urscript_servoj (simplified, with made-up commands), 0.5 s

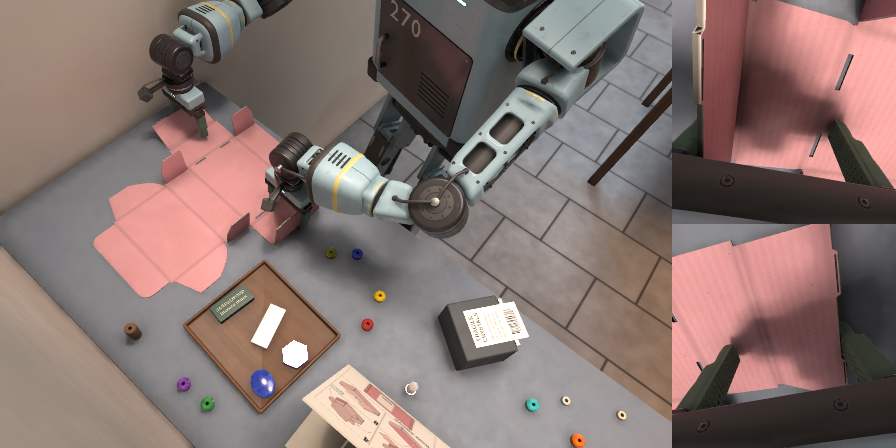R joints 40 35 -32 78 47 -92 7, 477 -343 22, 0 5 -100, 19 -98 -5, 91. L joints 66 13 -88 82 60 -78 82, 412 10 16, 2 -5 -100, 19 -98 5, 91. Torso joints 517. Base. Camera 747 522 976, -36 -37 -86, -80 59 8
right: servoj([0.7011, 0.6110, -0.5625, 1.3636, 0.8250, -1.6102, 0.1291])
right: rq_move(44)
left: servoj([1.1500, 0.2260, -1.5347, 1.4383, 1.0480, -1.3661, 1.4300])
left: rq_move(45)
set_torso([0.517])
set_base([0.000, 0.000, 0.0000])

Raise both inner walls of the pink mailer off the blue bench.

right: servoj([0.6801, 0.5655, -0.5886, 1.4209, 0.7908, -1.6226, 0.2079])
right: rq_move(46)
left: servoj([1.1500, 0.2248, -1.5348, 1.4380, 1.0477, -1.3648, 1.4304])
left: rq_move(46)
set_base([0.000, 0.000, 0.0001])
